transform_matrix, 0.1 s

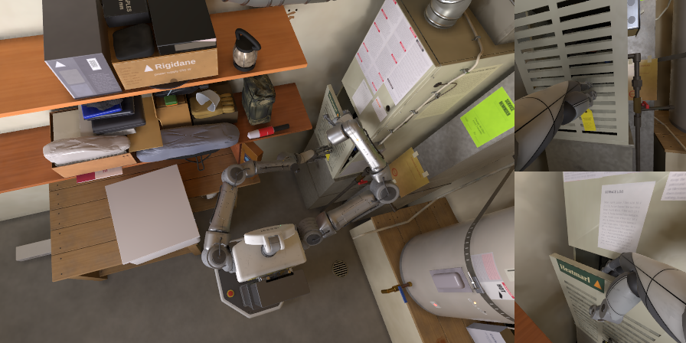R 566 -489 1224, 55 -2 -83, 24 -95 18, 51, tips 14 22 134, 25 96 135, 6 81 135, -12 81 131. L 463 -464 891, -37 -61 -70, -41 78 -47, 38, tips 30 -104 101, 28 -152 109, 4 -166 110, -19 -156 106. Camera -68 211 2460, 34 -18 -92, -27 -96 9
right matrix: 0.799 0.238 0.552 0.566 0.300 -0.954 -0.022 -0.489 0.521 0.183 -0.833 1.224; gripper: 0.051; thumb: 0.014 0.022 0.134; index: 0.025 0.096 0.135; middle: 0.006 0.081 0.135; ring: -0.012 0.081 0.131
left matrix: -0.833 -0.410 -0.372 0.463 -0.112 0.783 -0.612 -0.464 0.542 -0.468 -0.698 0.891; gripper: 0.038; thumb: 0.030 -0.104 0.101; index: 0.028 -0.152 0.109; middle: 0.004 -0.166 0.110; ring: -0.019 -0.156 0.106

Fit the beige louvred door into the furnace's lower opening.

right matrix: 0.804 0.230 0.548 0.566 0.291 -0.956 -0.026 -0.491 0.518 0.180 -0.836 1.224; gripper: 0.049; thumb: 0.013 0.022 0.134; middle: 0.006 0.080 0.135
left matrix: -0.833 -0.402 -0.380 0.462 -0.110 0.794 -0.598 -0.466 0.542 -0.456 -0.706 0.889; gripper: 0.037; index: 0.029 -0.155 0.105; middle: 0.005 -0.164 0.112; ring: -0.019 -0.156 0.105
